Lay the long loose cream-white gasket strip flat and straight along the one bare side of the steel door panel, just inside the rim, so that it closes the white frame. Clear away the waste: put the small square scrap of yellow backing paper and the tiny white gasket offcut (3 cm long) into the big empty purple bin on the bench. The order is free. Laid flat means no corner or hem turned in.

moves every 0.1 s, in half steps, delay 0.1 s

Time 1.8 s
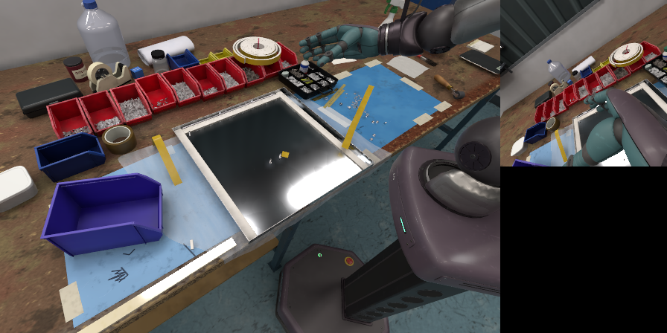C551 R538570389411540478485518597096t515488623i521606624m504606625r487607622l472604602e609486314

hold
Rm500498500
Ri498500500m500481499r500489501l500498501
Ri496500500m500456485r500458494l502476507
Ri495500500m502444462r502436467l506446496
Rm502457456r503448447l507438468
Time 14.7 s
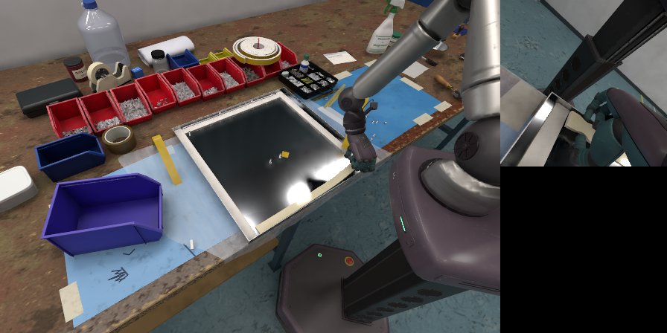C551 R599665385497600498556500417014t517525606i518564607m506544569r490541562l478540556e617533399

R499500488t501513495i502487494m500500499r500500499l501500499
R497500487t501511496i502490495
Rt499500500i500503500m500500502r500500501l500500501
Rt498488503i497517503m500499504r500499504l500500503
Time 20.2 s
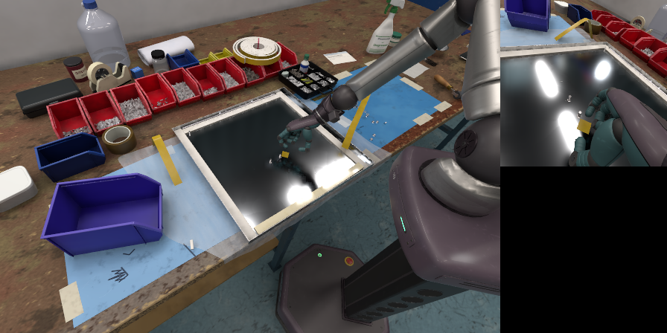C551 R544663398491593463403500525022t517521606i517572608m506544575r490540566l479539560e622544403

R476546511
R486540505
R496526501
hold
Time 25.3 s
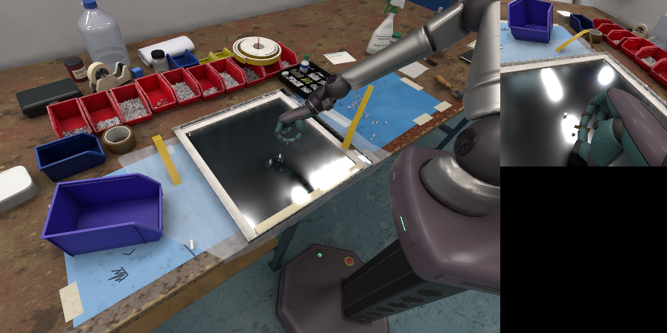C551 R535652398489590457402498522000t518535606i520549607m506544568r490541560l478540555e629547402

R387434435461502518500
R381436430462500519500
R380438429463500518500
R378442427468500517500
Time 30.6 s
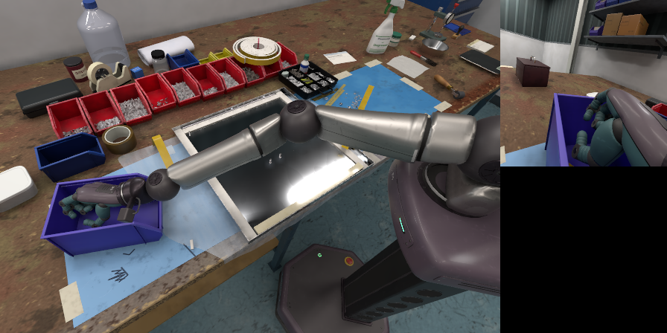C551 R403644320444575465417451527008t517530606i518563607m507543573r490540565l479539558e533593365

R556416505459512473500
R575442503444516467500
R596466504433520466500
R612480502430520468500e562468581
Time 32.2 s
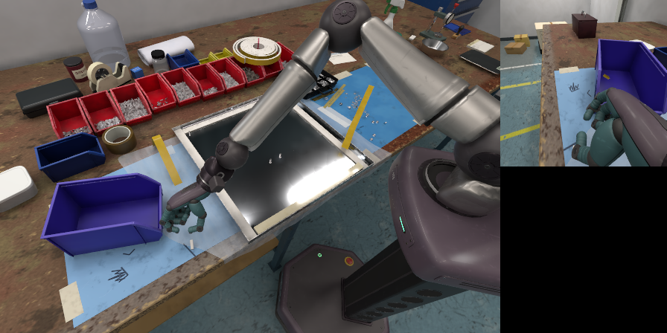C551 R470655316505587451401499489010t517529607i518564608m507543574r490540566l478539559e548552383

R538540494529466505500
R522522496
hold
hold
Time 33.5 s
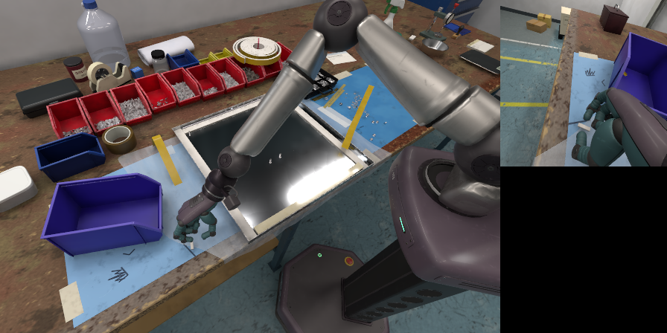C551 R474662315509593463403500475010t517529607i518564608m507543574r490540566l478539559e544552379

R473550498
R482546499
R490540500
R497526500
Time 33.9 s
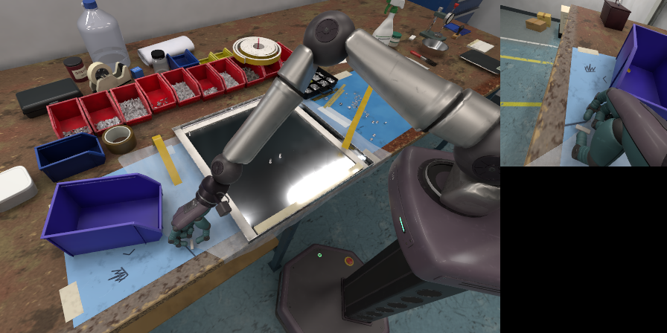C551 R469670315509593463403500475010t517529607i518564608m507543574r490540566l478539559e541560378

R500514500
hold
Rt499505500i500495500
hold
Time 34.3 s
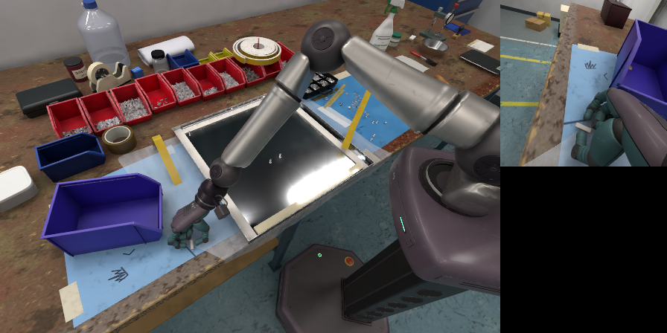C551 R469671315509593463403500475010t518529606i518564608m507543574r490540566l478539559e541561378

hold
Ri500496501
Ri500496501
Rt499502501i500496501
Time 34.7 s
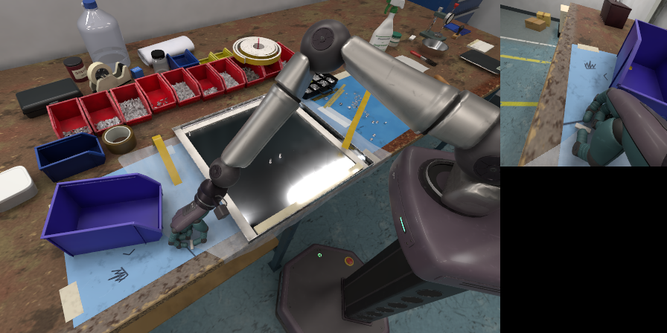C551 R469671315509593464403499475003t518534606i518559608m507543574r490540566l478539559e541561378

Rt500502501i501495501
Rt500503500i501495500
Rt500503500i501495500
Rt500499500i500499500
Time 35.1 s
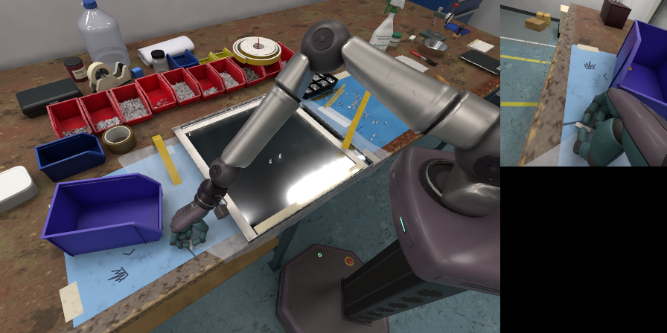C551 R469671315509593464403499475000t518535606i519555608m507543574r490540566l478539559e541561378

Rt500501499i500498498m500500498r500500498l500500499
Rt500502499i500497498m500500497r500500497l501500497
R504504499t500503499m500500497
R506494501m500500497r500500497
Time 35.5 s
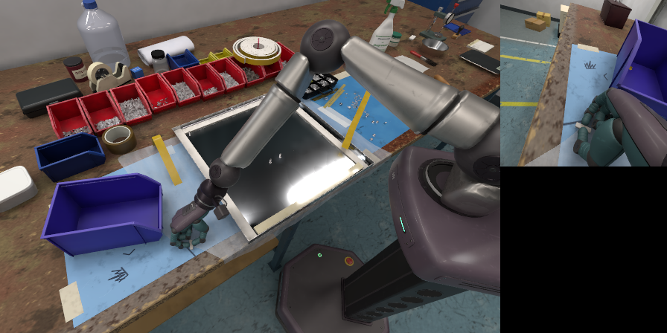C551 R469672315509593463403499475000t518535605i519555607m507543572r490540564l479539557e541561378

R504482499m500500497r500500497l501501497
R504456499
R503430500t500502499m500500497r500500497
R503416500r500501498l500501499
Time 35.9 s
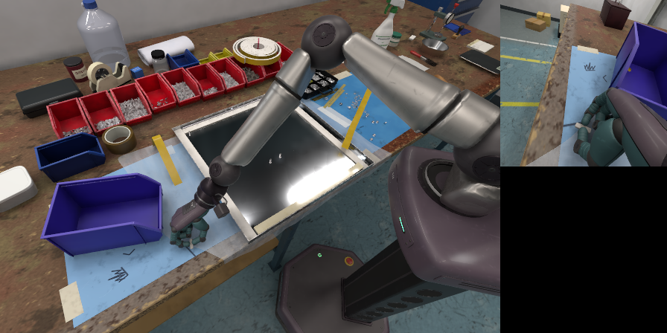C551 R469667315509593464403500475000t518535606i519554608m507543569r490540561l479540554e541556377

R503420500i500498499
R502442499r499501500
Rl500500501
hold
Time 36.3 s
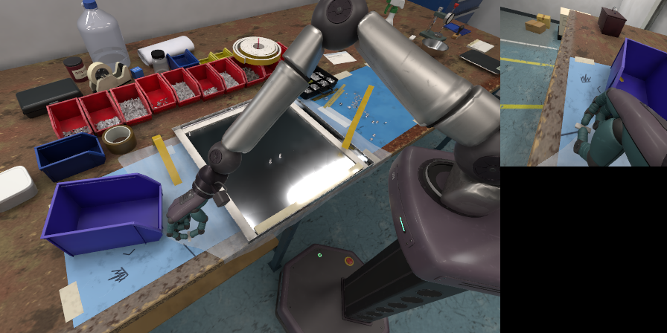C551 R469656315509593464403500475000t518535606i519554608m507543567r490541560l479541554e543546375

R503496500
hold
hold
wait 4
Re501504502
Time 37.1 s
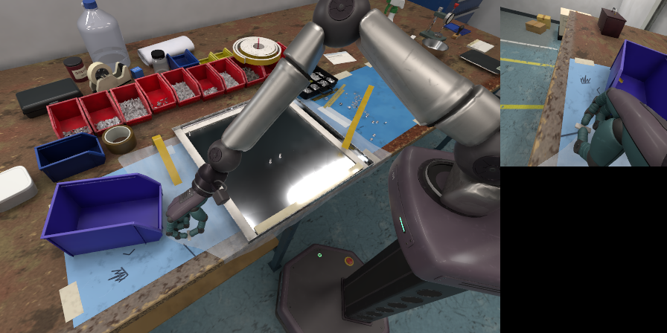C551 R469656315509593463403500475000t518535606i519554608m507543567r490541560l479541554e543546375

Re502508506
R491490502492504499500
R474474505476508498500e519548541
R446456511454512500500e533580563
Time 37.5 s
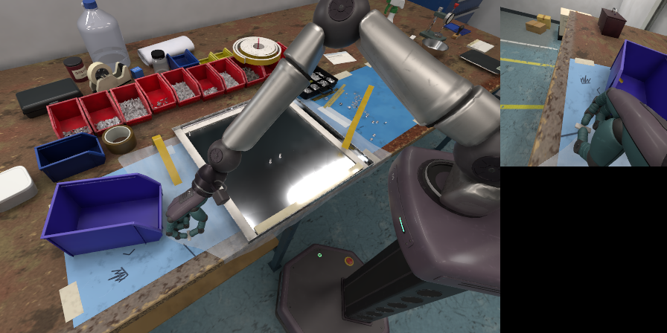C551 R468655315509592462403499475000t518535606i519554608m507543567r490541560l479541554e544548378

R419436517436518502500e535616569
R397428521428522505500e526632553
R382426520428524508500e510634530
R372436520440528508500
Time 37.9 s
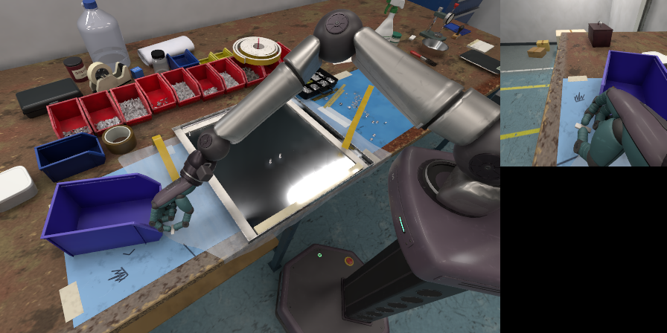C551 R455646316504575434401492486000t518535606i519554608m507543567r490541560l479541554e549566387

R365448518458532507500i501497499
R360464514481536512500t500503499l500500499
R358474508503538518500i501496498m500501499r500501499
R362482505528542526500t500504499m500501498r500501498
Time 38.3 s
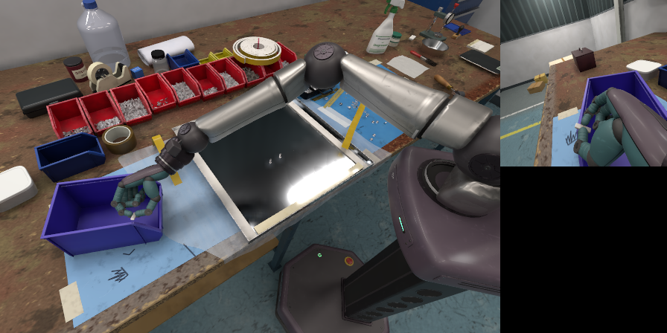C551 R433637319488559420401486505000t518535606i519554608m507544567r490541560l478541554e543577381

R373488499547544535500i500496498l501500499
R389498497560548539500r500501498
R402516494566548540500m500500499e460556432
R426538496557542532500e469576433
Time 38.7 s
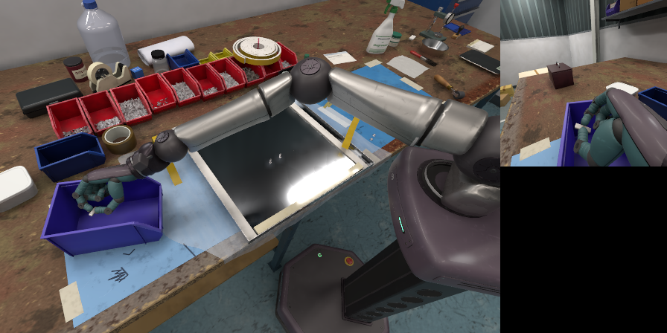C551 R412636320460570441408466521000t517535606i519554608m507544565r490542558l479541553e536582371

R454560495540528522500e482590441
R478576497523516513500
R493586498510508507500
R499584498t501503499i501497498
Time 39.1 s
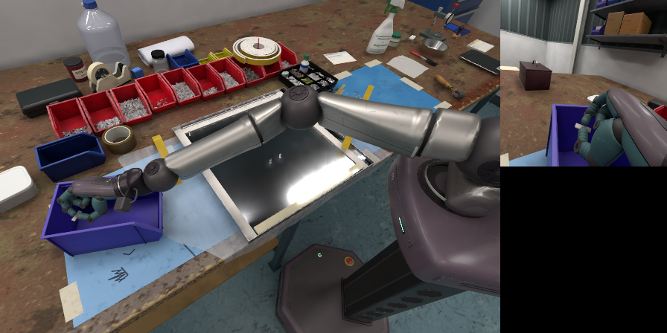C551 R403646321445575464417451526000t517535606i519554608m507544565r490542558l479541553e533596363

R503580500t501502499m500500501r500499501
R503562500t500501500i500499499
R504538502t499500500i499500500m500500499r500500499
Rt499497500i499503500m500500499r500501499
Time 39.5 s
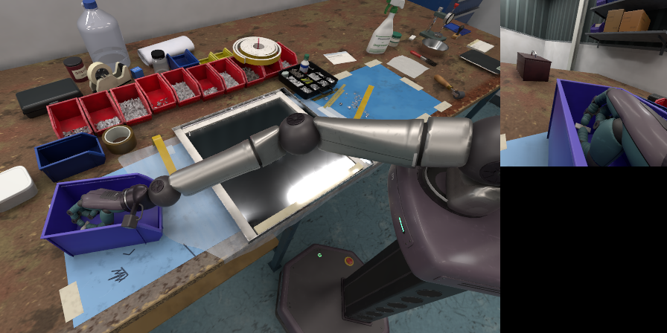C551 R402658321444575465417450526000t518535606i519554608m507544565r490542558l479541553e535608358

Rt500495500i499505500
Rt500490500i499512499m500500502r500500502l500500502
Rt500494501m500500506l500498503
R503498500t500497500m500499507r500497504l501498503
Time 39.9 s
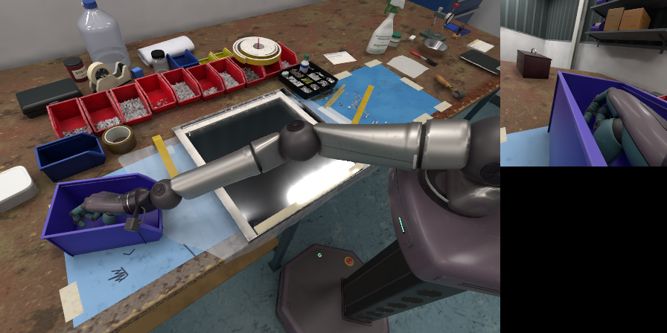C551 R403660321444575465417450526010t517528606i518563608m507544565r490542559l478541554e536608357

Rm499499507r500498504l501498503
Rl500500502
Rr500500502l500500502
Rm500500501r500500502
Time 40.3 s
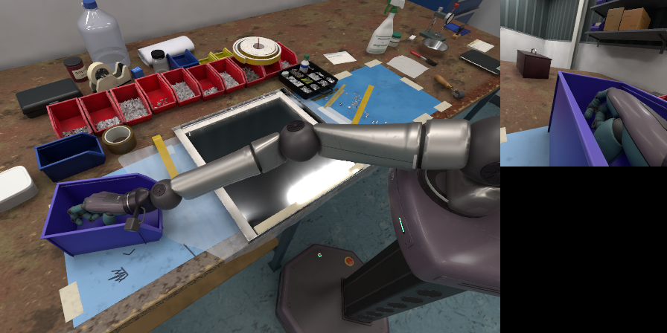C551 R403660321444575465418450526013t517527606i518567607m506543573r490540564l479539558e536608357

Rr500500502l500500502
Rr500500502
hold
Rr500500501
hold
hold
R504496502
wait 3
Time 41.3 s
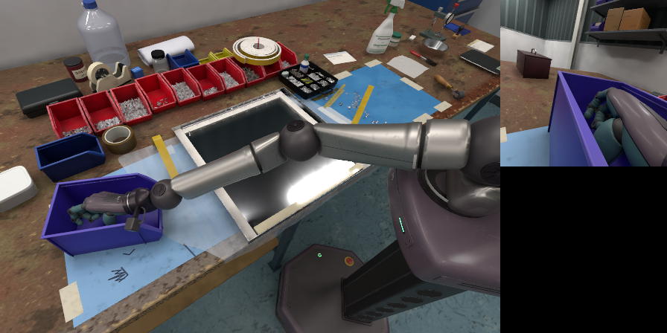C551 R403659321444575465418450526013t517527606i518567607m506543574r490540566l478539559e536608358

R503494500t500498500i500501500
R503474500t499492501i499507500
R503450500t499492501i499507500
R503422500t499494500
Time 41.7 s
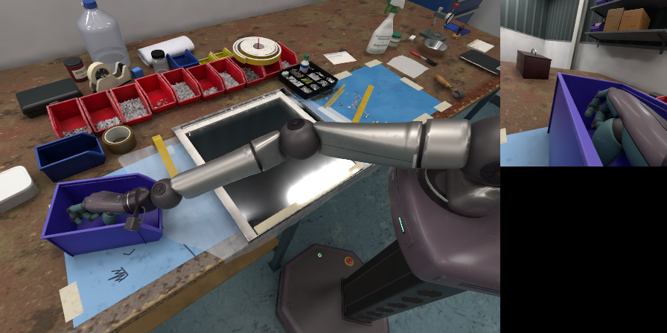C551 R403657321443575465418450526022t517521607i517572607m506543574r490540566l478539559e535605359

R503404500
R510392503496500495500
R520388503489502489500
R544396504475504477500
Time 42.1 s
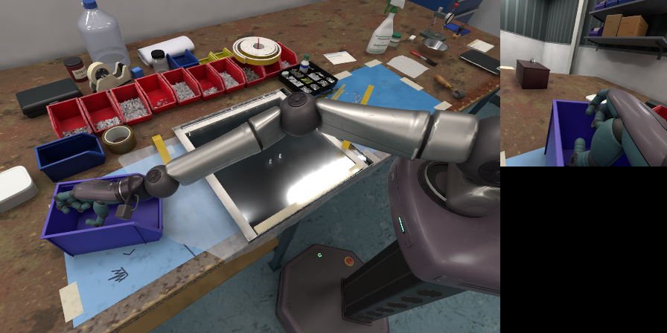C551 R404641320445575464417452527025t516519606i517574607m506543574r490540566l478539559e533587366

R569410508460508465500
R591422511448514459500e527324532
R608428513444520460500e546346540
R617432511444526467500e564390557
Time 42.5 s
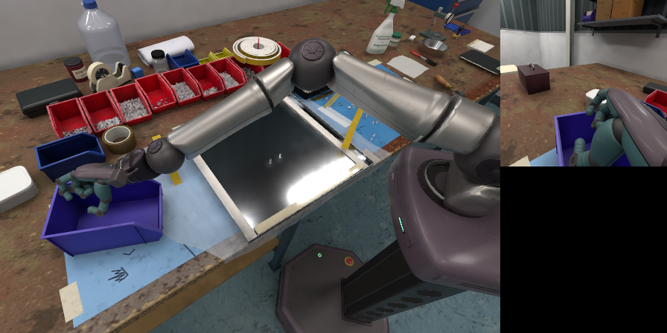C551 R416627321455573449412476542025t516519606i517574607m506543574r490540566l478539559e536561372

R619434507449526476500e574430570
R604444504458524484500e570466568
R581454501468518492500e558486556
R552470498480512497500e537496535
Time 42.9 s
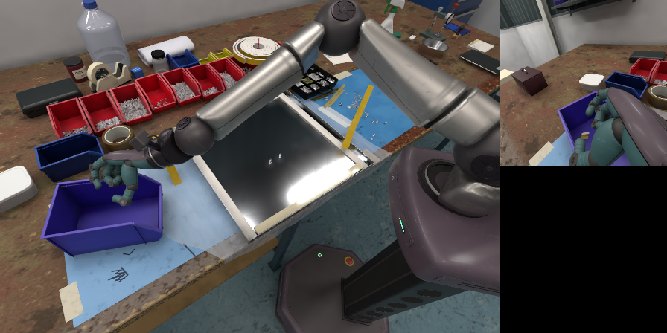C551 R432618321455564438418497557025t516519606i517574607m506543574r490540566l478539559e548552383

Re519500518
hold
hold
hold
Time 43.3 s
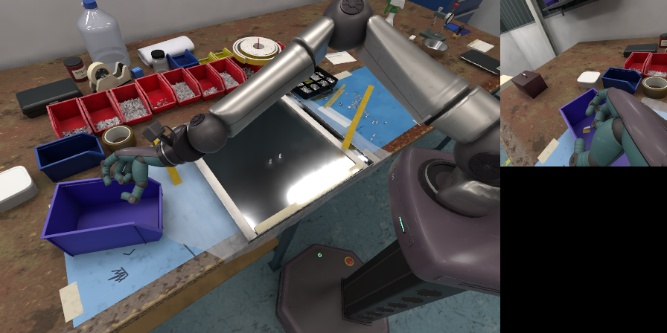C551 R435616321453561436419500559025t516519606i517574607m506543574r490540566l478539559e550552385

hold
hold
hold
hold
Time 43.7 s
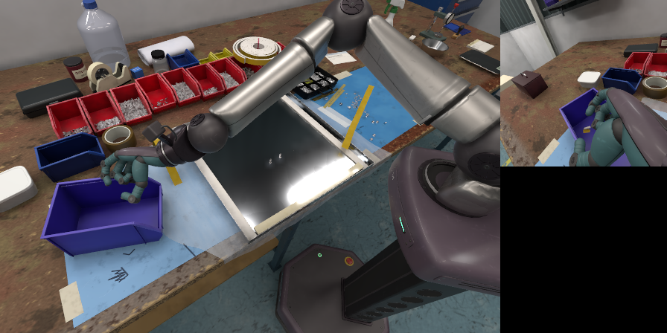C551 R435616321453561436419500559025t516519606i517574607m506543574r490540566l478539559e550552385

hold
hold
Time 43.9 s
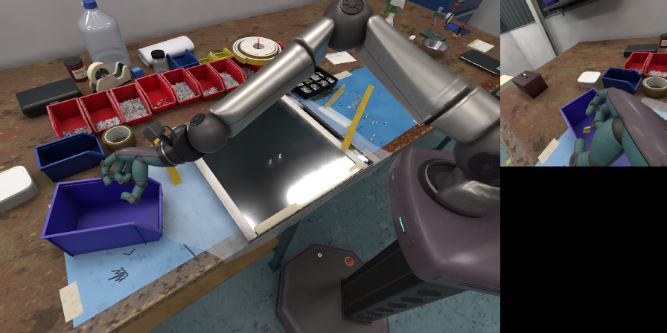C551 R435616321453561436419500559025t516519606i517574607m506543574r490540566l478539559e550552385

hold
hold
hold
R503498500
done
